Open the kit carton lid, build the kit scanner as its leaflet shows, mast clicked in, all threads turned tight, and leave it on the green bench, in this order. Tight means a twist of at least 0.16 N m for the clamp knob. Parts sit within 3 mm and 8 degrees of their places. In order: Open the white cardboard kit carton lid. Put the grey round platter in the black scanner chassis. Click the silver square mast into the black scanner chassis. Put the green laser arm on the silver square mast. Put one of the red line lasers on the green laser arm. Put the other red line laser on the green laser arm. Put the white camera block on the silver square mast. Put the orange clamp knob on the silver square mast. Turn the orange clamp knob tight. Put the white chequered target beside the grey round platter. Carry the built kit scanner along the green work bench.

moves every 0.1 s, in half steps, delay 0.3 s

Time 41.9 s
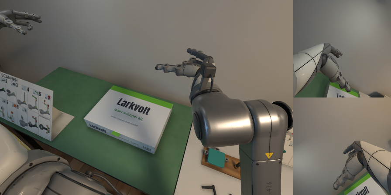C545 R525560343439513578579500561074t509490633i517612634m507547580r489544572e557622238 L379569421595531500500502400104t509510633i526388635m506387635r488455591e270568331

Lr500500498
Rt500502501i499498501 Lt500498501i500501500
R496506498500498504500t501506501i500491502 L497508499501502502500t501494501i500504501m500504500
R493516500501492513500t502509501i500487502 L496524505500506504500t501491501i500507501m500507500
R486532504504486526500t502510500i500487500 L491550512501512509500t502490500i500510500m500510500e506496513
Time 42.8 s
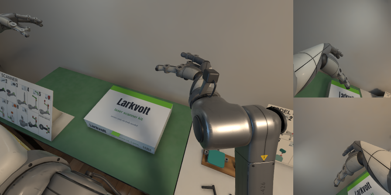C545 R522565344433503574574509567055t510501636i516597636m507547580r489544572e550634240 L377577422593535494493503400085t510499636i526398636m506396635r489457571e271568333

R453588508505474574500t502509500i500496500 L514620508504528518500t501491500i500511500m500511500
R450586507505480577500t502510500i500496500 L527618502504526518500t502490500i500505500m500505500
R449586505503484578500t502510500 L538616498506524517500t502490500i500504500m500505500
R448584503500486577500t500504500i500493500r500500499 L549614491508524516500t500496500i500504500
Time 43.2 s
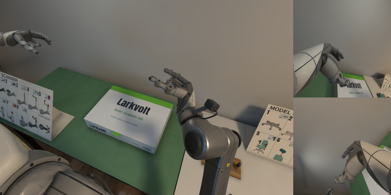C545 R514581346427464558547535581045t511506634i516587635m507547580r489544572e524661242 L378602425586546477473502404068t511494634i526410636m506410635r489457571e274578344

R447582504496490578500t501518498i502478496m500500497r500500497e350530460 L560612487509524518500t501482498i499512499m500512498r500499497
R447578504493492577500t500499500i500501500m499500500r500499500e393502432 L566602486509524518500t500499500i500501500m501500500r500499500
R450578502491494578500t500499500m500500501r500500501e421490424 L570592481509522515500t500496500i500499500m501500500r500500501
R452578501490494579500t500496501i499510502e432486431 L567578480508518514500t499506500i501494500m500494501
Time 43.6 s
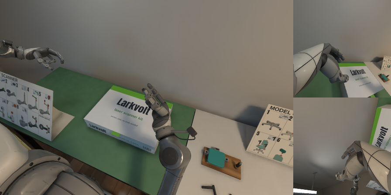C545 R504598347454426550511551585032t513516634i517581635m507547580r489544571e487675238 L386628425574556463454501411051t513484634i526417635m506417635r489457571e281594356

R447578502487496578500t500499500i499504500e431484444 L557562482506514510500i500497500
R445576503484496578500e414484459 L541544487507510507500
R445572503484496578500e402482473 L526530489505508504500t500501500
R445568503484498578500e408478479 L515514493502504503500
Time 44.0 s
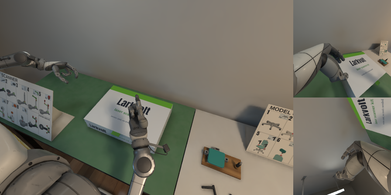C545 R494615349501416554475553581030t513518634i517582636m507547580r489543571e469672223 L400648421561565455440500420046t514480634i526418635m507417635r489456572e291607365

R447568502483498576500e420476481 L507504496
R452568501481496577500e438478484
R453568503481496577500e455482488
R453568503482498579500e469486491
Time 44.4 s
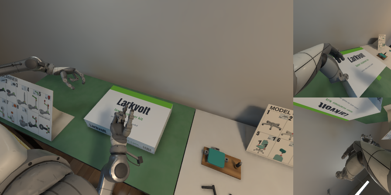C545 R484631351544437564446538575032t513518634i516584635m507547581r489544572e447667218 L405654420556568453436500423049t513482634i525416635m507416635r489457572e294610367

R452568506482498579500e487492494
R452568506483496576500e512502497
R454568505484498578500e526510501
R458570504484500578500e520510506
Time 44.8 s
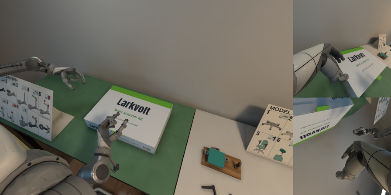C545 R474648352568480570430510571032t513518634i516584635m507547581r489544572e438663216 L405654419556568453436500423049t513482634i525416635m507416635r489457572e294610367

R459572506485500579500e520512509
R459568506487500576500e521512511
R462564507488500568500e514510512
R470554504489500556500
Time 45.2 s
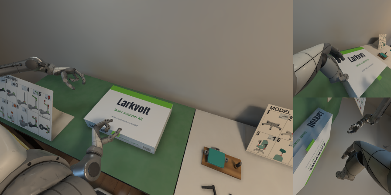C545 R464666354565529570433478571032t513518634i516584635m507547581r489544572e441664217 L405654420556568453436500423049t513482634i525416635m507416635r489457572e294610367

R478542502492500545500
R484530500495500534500
R490520499496500521500
R495510499497500511500
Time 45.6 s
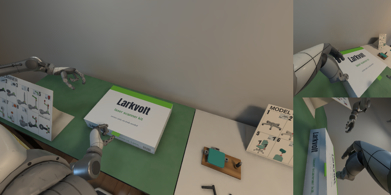C545 R456680355544561566450456574032t513518634i516584635m507547581r489544572e442666219 L405654420556568453436500423049t513482634i525416635m507416635r489457572e294610367

R499502498
hold
hold
hold
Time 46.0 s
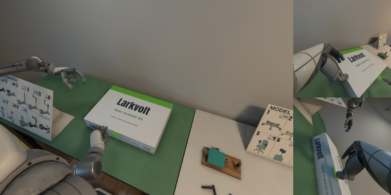C545 R453685356535568564456451576032t513518634i516584635m507547581r489544572e443666219 L405654420556568453436500423049t513482634i525416635m507416635r489457572e294610367

hold
R502498496 L501496495
R504498495
L502496496
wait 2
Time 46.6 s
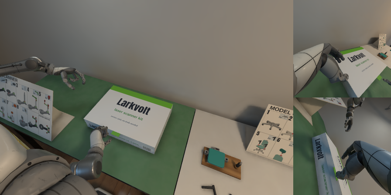C545 R453685356535568564456451576032t513518634i516584635m507547581r489544572e443666219 L405653419556568453436500423049t513482634i525416635m507416635r489457572e293610367

R502502499
R503516505
R508532514501500502500
R511540522e517516525
R514540527
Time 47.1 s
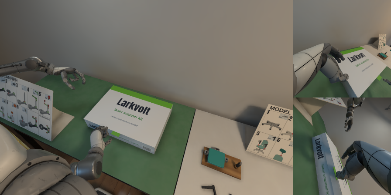C545 R454685356535568564456451575032t513518634i516584635m507547581r489544572e443667220 L405653419556568453436500423049t513482634i525416635m507416635r489457572e294610367

R513526529
R515508528
R512492523
R510480517501500502500
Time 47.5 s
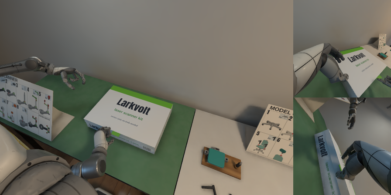C545 R456694362535568565456451575032t513518634i516584635m507547581r489544572e446670225 L405653419556568453436500423049t513482634i525416635m507416635r489457572e294610367

R505468509
R503460501503500501500
R504450500504502502500
R505440501505502504500t500501500
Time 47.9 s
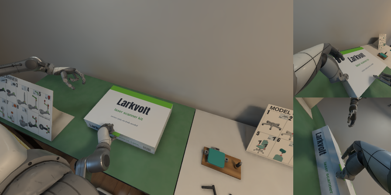C545 R458692366534568565457450575032t513517634i516584635m507547581r489544572e450672230 L405653419556568453436500423049t513482634i525416635m507416635r489457572e293610367

R505424504508502505500
R508412509510502505500
R512398516510502505500t500501500
R516386523511502507500e553520564
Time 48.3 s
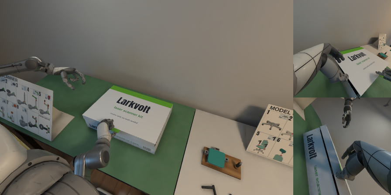C545 R459680367533567566459447574032t513517634i516584635m507547581r489544572e452673231 L405653419556568453436500423049t513482634i525416635m507416635r489457572e293610367

R521384531512502509500e594524585
R526386538512502509500e619518608
R528390546512502509500e634504627
R531394554510502508500e620490635
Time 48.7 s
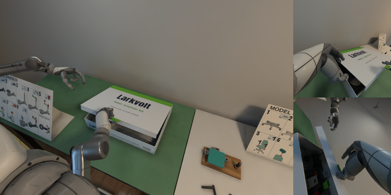C545 R461657372531563571463439570032t513518634i516584635m507547581r489544572e464677244 L405653419556568453436500423049t513482634i525416635m507416635r489457572e293610367

R533398562509498506500e589476635
R533402569505494504500
R534408575500488500500
R537416580498484497500
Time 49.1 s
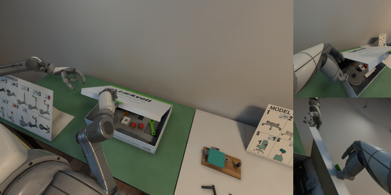C545 R467634384528560575468432566031t513518634i516584635m507547581r489544572e488675271 L405653419556568453436500423049t513482634i525416635m507416635r489457572e293610367

R541426587497480495500
R545434592495478496500
R546440598495478496500
R548448602495478496500
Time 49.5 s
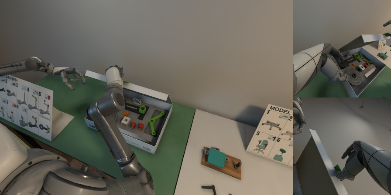C545 R474616402521560577461433563032t513518634i516584635m507547581r489544572e506662298 L405653419556568453436500423049t513482634i525416635m507416635r489457572e293610367

R547460605494478494500
R548472606494478494500
R550480605497478495500
R549490599498478497500
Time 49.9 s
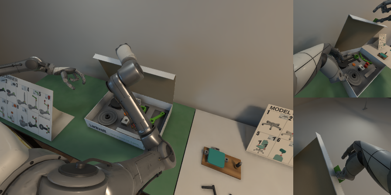C545 R483604424511563577449437559032t513518634i516584635m507547581r489544572e524641314 L405653419556568453436500423049t513482634i525416635m507416635r489457572e293609366

R545498590498482497500
R541504576498486497500
R536506563498488497500
R530508552499488498500
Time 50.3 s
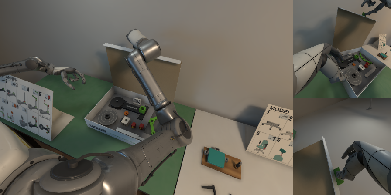C545 R492600447501566575437442552031t513518634i516584635m507547581r489544572e533619324 L405653419556568453436500423049t513482634i525416635m507416635r489457572e293609366

R524510544499490498500
R522512536499494498500
R518512526499496498500
R513508518
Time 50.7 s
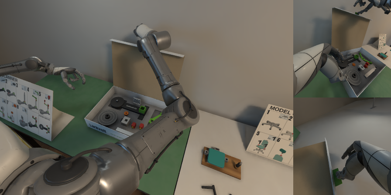C545 R498601461495568573431444547031t513518634i516584635m507547581r489544572e533605331 L405653419556568453436500423049t513482634i525416635m507416635r489457572e293609366

R507502507500498500500
hold
R497494483
R491486470
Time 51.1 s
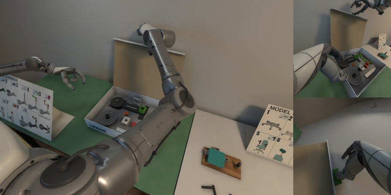C545 R501603467494568573429445545031t513518634i516584635m507547581r489544572e530601335 L405653419556568453436500423049t513482634i525416635m507416635r489457572e293609366

R483474449
R479468431498502504500
R495488414488506512500
R515514406482510520500
